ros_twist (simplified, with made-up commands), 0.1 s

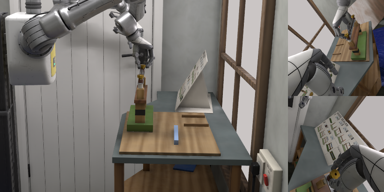R 531 129 254, 0 0 -100, 90 45 0, 20, tips 16 35 133, 26 70 135, 7 70 135, -11 65 132. L 525 401 305, 0 0 -100, -50 87 0, 20, tips 14 -26 134, 16 -76 135, 7 -47 80, -11 -43 71. Camera 232 -1849 609, 15 96 -25, 99 -15 1

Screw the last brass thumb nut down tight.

right_twist: {linear: {x: 0.000, y: 0.011, z: 0.000}, angular: {x: -0.09, y: -0.02, z: -1.88}}
right_gripper: {position: 0.004}
right_thumb: {thumb_x: 0.000, thumb_y: 0.000, thumb_z: 0.000}
right_index: {index_x: 0.000, index_y: 0.000, index_z: 0.000}
right_middle: {middle_x: 0.000, middle_y: 0.000, middle_z: 0.000}
right_ring: {ring_x: 0.000, ring_y: 0.000, ring_z: 0.000}
left_twist: {linear: {x: 0.000, y: 0.000, z: 0.000}, angular: {x: 0.00, y: 0.00, z: 0.00}}
left_gripper: {position: 0.020}
left_thumb: {thumb_x: 0.000, thumb_y: 0.000, thumb_z: 0.000}
left_index: {index_x: 0.000, index_y: 0.000, index_z: 0.000}
left_middle: {middle_x: 0.000, middle_y: 0.000, middle_z: 0.000}
left_ring: {ring_x: 0.000, ring_y: 0.000, ring_z: 0.000}
